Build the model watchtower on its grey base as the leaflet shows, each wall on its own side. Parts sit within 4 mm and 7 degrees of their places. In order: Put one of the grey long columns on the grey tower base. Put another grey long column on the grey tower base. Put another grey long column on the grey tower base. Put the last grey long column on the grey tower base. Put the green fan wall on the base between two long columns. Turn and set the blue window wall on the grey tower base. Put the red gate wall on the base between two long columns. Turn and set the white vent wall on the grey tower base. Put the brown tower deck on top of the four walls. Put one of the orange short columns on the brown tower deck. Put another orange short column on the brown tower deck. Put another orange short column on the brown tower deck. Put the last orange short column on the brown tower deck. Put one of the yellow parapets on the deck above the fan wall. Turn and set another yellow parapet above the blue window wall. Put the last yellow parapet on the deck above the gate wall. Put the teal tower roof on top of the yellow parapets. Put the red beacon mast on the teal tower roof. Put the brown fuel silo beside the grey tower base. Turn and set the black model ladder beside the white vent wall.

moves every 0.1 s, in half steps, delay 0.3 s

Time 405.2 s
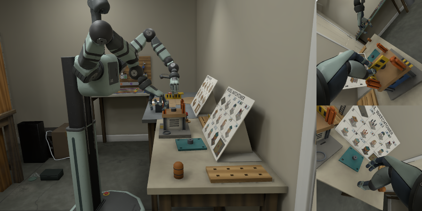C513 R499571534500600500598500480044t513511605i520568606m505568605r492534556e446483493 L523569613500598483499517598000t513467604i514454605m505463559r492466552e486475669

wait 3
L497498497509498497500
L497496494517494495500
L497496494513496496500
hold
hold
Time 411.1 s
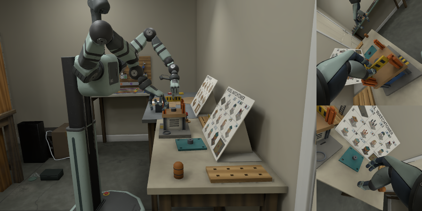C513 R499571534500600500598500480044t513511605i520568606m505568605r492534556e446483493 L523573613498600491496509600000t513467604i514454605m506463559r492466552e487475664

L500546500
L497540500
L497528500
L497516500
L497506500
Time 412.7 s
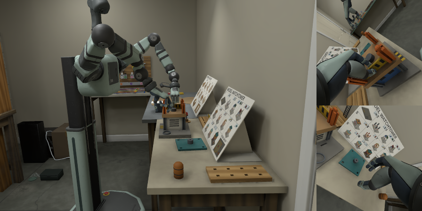C513 R506575535499600500599501490041t513513605i520566606m505566605r492534555e448487492 L523586613498600491497508600000t513469605i514454605m506463559r492466552e494483662

R565566507501474499500 L499454501t500505500i499494500m500500501r500500501
R565566507501474499500 L500430503500498500500m500500502r500500502
R564566505500474497500 L506414506500494500500r500500502
R557562504500476497500 L524428513500482500500m500500502r500500502
R549556505501480499500 L542458520501470501500t500501500
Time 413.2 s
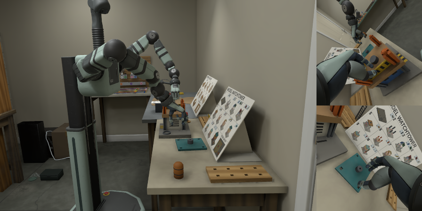C513 R524593535499600500599501513042t513512605i520567606m505566605r492534555e458501492 L524579613498600491496509600003t513472604i513449605m506463560r492466553e491479663

R535544505500488500500 L552494525501464501500
R520532503500492500500e515534513 L555522528501462501500
R507516502 L553536526503462500500
L552538525503462500500
L551536523503462500500
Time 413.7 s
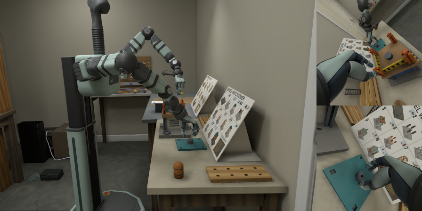C513 R538609536499600500595501531042t513512605i520567606m505566605r492534555e468514499 L533568618499600492473508596006t512474605i513447605m506463562r492466555e484472666

L552536525503462500500
L553538526503462500500
L553538526503462500500
L552538525503462500500
L552536525503462500500
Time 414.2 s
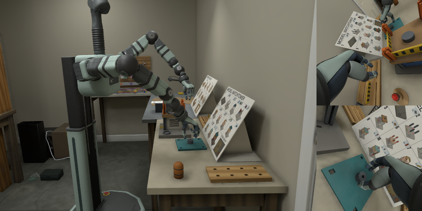C513 R538610536500600500595500532042t513512605i520567606m505566605r492534555e469516500 L549578625500600494441505580007t512475605i513447605m506463562r492466555e490480666

L553536523501462501500
L552536525501462501500
L552538525503462500500
L552538525503462500500
L552536525503462500500
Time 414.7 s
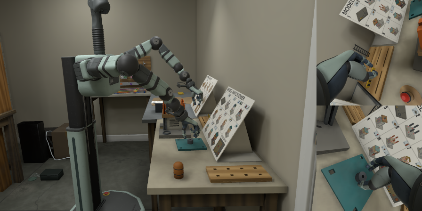C513 R538610536500600500595500532042t513512605i520567606m505566605r492534555e469516499 L566590633500600496414502551007t512475605i513447605m506463562r492466555e498491662

L552536525503464500500
L549538525503466500500
L545536520503468500500
L532532516503476500500
L518528510501484499500
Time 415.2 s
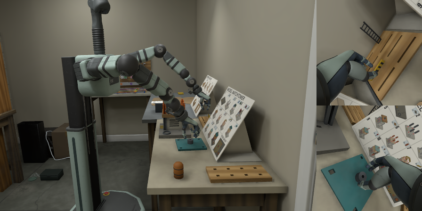C513 R538610536500600500595500532042t513512605i520567606m505566605r492534555e469516499 L579600639500600499402500521007t512475605i513447605m506463562r492466555e503502658

L506514506
L499502501
hold
L497498500500500500500
hold
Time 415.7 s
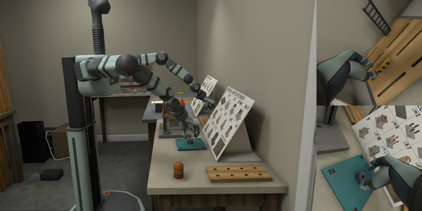C513 R538610536500600500595500532042t513512605i520567606m505566605r492534555e469516499 L586607642500600500400500505007t512475605i513447605m506463562r492466555e506514653

hold
hold
hold
R497498503
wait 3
L497514500500498500500
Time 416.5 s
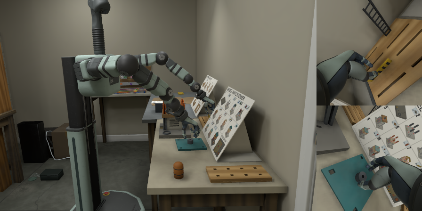C513 R538610536500600500595500532042t513512605i520567606m505566605r492534555e469516500 L586607642500600500400500505007t512475605i513447605m506463562r492466555e506514653

L496528501500496500500
L494532500
L497526500
L497514500
hold
